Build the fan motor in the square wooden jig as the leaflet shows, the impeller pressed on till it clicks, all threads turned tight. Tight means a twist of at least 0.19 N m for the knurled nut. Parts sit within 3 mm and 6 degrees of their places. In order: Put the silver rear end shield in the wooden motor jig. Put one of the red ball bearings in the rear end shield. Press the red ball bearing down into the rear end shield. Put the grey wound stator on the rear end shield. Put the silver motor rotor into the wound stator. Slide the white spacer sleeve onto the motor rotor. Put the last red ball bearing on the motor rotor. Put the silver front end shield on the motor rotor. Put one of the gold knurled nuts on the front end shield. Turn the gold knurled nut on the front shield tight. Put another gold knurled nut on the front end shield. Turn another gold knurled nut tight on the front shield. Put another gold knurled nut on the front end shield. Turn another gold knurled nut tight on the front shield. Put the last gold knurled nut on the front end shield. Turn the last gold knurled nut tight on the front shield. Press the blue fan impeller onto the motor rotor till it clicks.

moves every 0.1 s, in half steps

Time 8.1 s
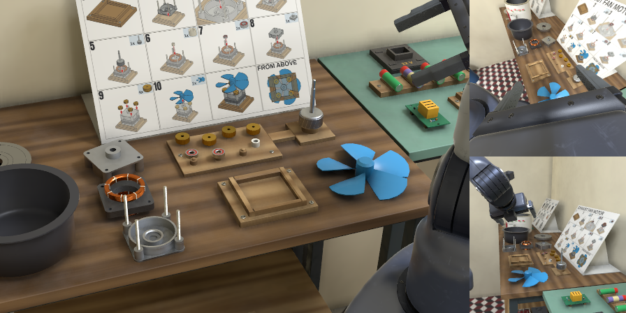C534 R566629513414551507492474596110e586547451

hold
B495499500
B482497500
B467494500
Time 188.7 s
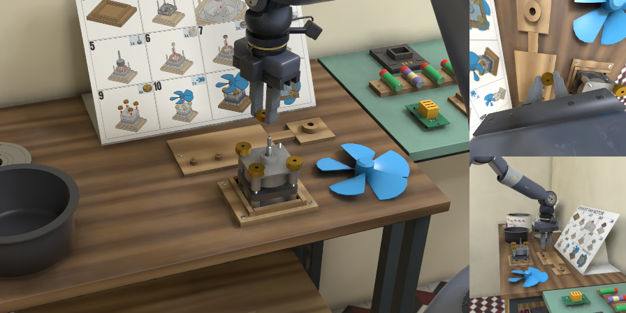C534 R517671533500600500575500433023e561568475

R514468447499400497500
R515470446498402499500
R516474439498404499500
R517482437500404500500
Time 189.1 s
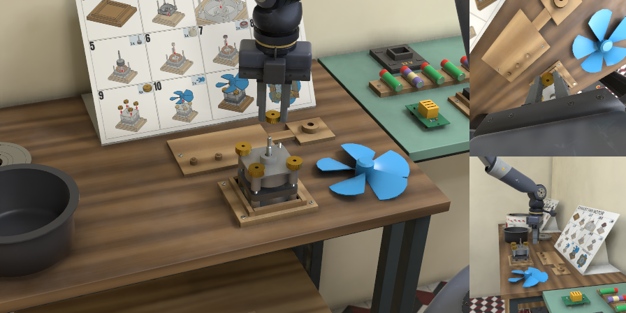C534 R520664521501600500600499503023e566561466

R513506451500422500500
R509524465498444499500
R505522483498470499500
hold
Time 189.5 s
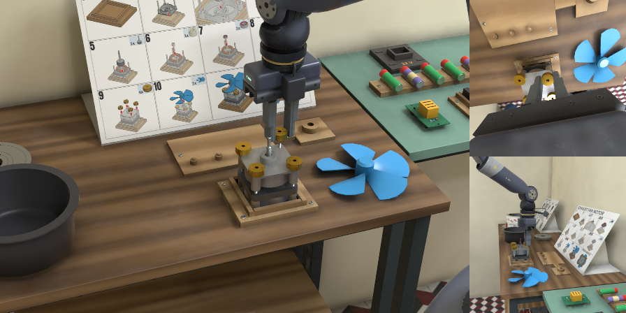C534 R522667513501600500589499545023e567558462

hold
hold
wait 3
R503500499
R502502501
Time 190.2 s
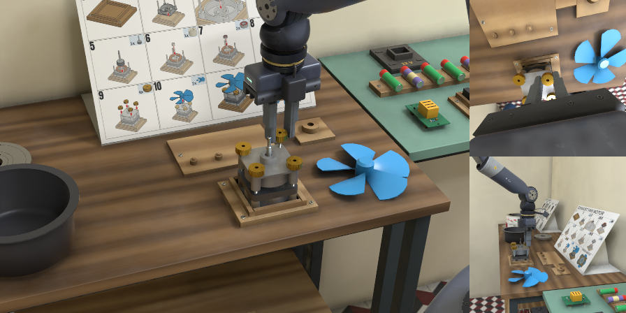C534 R522667513501600500589499545023e567558462

R502506501
R502510501
R503510499
R501508498
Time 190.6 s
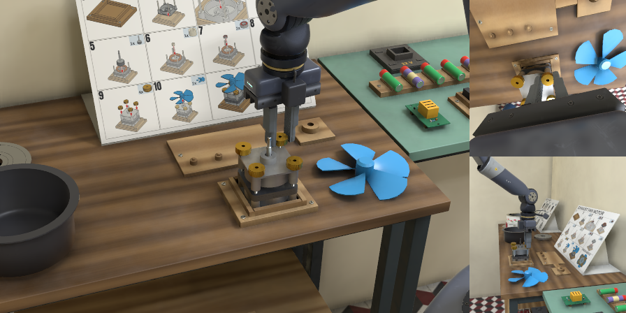C534 R522670513501600499589499545023e566559463

R500504500
hold
hold
R500500500500548500500
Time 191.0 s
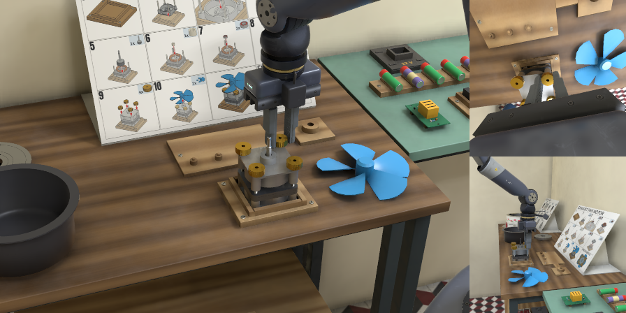C534 R522670513501600499591499541023e566559463

R500500500500598500500
R500500500500614500500
R500500500500616500500
R500500500501618498500
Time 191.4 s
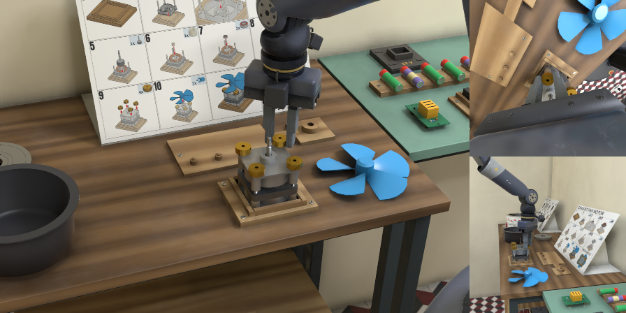C534 R522670513501600499590499457023e566559464

R500500500501620498500
R500500500500618500500
R500500500502618501500
R500500500502618501500
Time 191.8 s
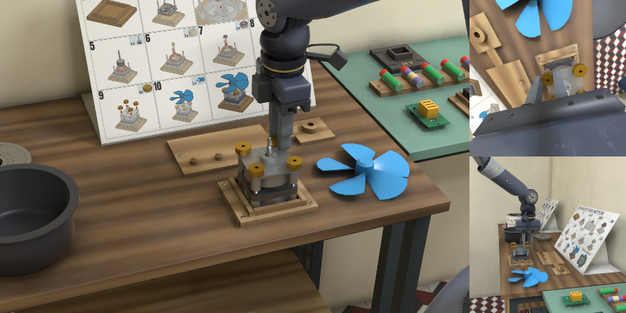C534 R522670513501600499523499403023e566559464

R500500500500618500500
R500500500500616500500
R500500500503618499500
R500500500503616499500
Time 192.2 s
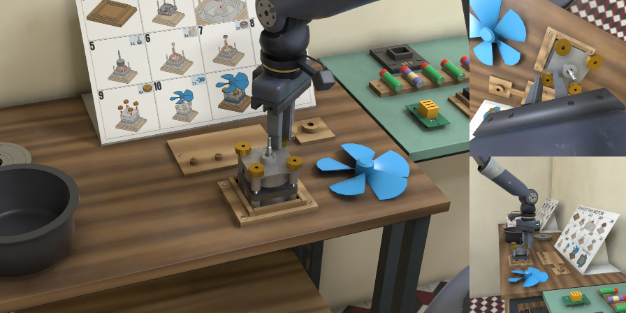C534 R522670513502600499439500421023e566559464

R500500500502616501500
R500500500502616501500
R500500500502618501500
R500500500500616500500
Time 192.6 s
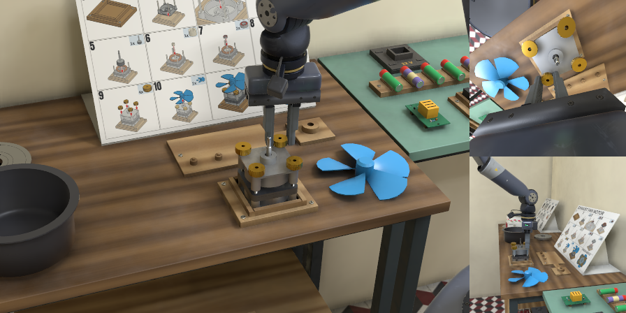C534 R522670513501600499400501497023e566559464

R500500500501618498500
R500500500503616499500
R501500498502616501500
R501500498500616500500
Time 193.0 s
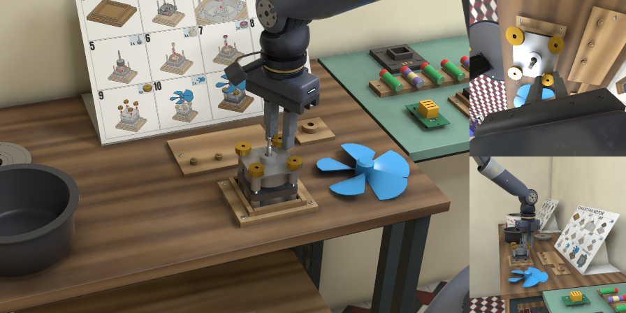C534 R522670513501600499435502576023e566559463

R501500498500618500500
R501500498502618501500
R501500498502618501500
R501500498501616498500
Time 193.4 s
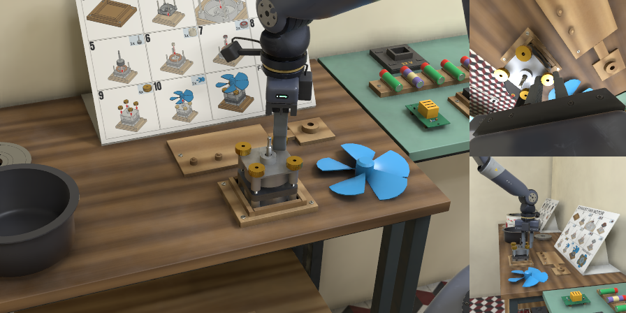C534 R522670513501600499518501598023e566559464

R501500498501602498510
R501500498500518500507
R501500498500430500500
R502500501500390500500
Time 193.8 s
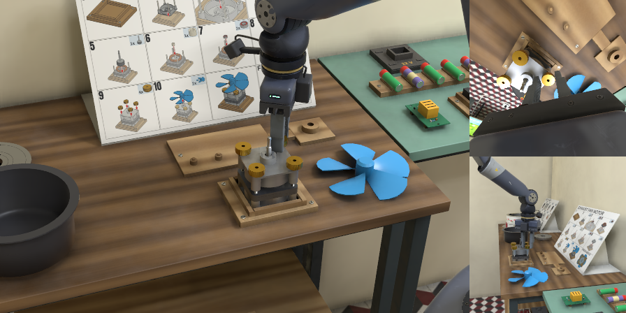C534 R522670513502600499512501599030e566559464

R502500501499382502500
R502500501499384502500
R503498499500384500500
R501498498500384500500
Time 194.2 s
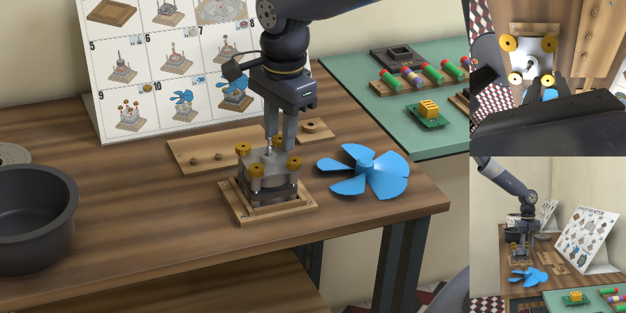C534 R522670513501600500431501572030e566559464

R501498498498382499500
R502500501498380499500
R502500501497380501500
R502498501499384502500
